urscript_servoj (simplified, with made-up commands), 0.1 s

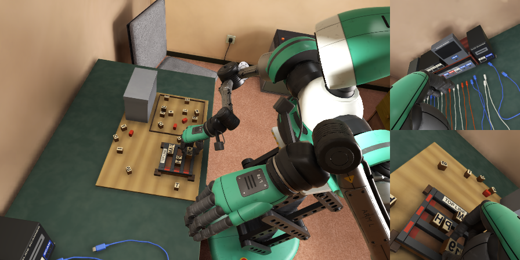R joints 36 42 -60 133 12 -102 82, 385 -112 64, 0 0 -100, 96 -30 0, 8, tips 16 30 124, 15 61 126, 7 45 63, -10 43 56, -22 42 51. L joints 104 68 -53 109 84 -104 37, 438 302 449, 0 0 -100, -100 0 0, 96, tips 15 12 123, 21 -106 124, 4 -106 125, -13 -107 122, -28 -104 102. Torso joints 282. Base. Camera 583 498 902, -21 -64 -74, -98 18 12
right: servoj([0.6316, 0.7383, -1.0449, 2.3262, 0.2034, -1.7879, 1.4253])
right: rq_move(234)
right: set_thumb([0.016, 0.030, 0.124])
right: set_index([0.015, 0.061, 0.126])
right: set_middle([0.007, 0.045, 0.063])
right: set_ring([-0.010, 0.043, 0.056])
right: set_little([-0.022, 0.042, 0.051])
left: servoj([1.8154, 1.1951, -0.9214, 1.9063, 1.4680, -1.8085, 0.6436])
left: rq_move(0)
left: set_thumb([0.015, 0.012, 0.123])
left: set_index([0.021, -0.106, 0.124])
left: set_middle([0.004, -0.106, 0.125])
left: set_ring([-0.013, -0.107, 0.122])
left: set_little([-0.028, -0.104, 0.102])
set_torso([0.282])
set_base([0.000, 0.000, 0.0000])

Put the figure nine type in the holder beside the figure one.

right: servoj([0.6276, 0.7473, -1.0455, 2.3252, 0.2038, -1.7722, 1.4200])
right: rq_move(255)
right: set_thumb([0.016, 0.041, 0.121])
right: set_index([0.017, 0.049, 0.122])
right: set_ring([-0.010, 0.044, 0.056])
right: set_little([-0.021, 0.042, 0.051])
set_base([0.000, 0.000, 0.0001])
